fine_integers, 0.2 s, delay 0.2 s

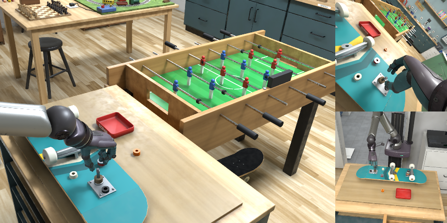R 500 -136 129, 4 1 -100, 95 32 4, 26, tips 15 26 124, 24 67 126, 6 67 125, -10 40 66, -22 39 60. Camera 196 -854 774, 51 69 -52, 82 -57 6
49965,-13564,12939,18222,25336,506,2643,1528,2584,12426,2362,6741,12558,643,6713,12521,-974,4025,6598,-2169,3876,5989

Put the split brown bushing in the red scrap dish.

49962,-13642,9259,18393,25111,524,3387,1528,2184,12426,2362,7141,12558,643,7113,12521,-974,4026,6612,-2153,3877,5995
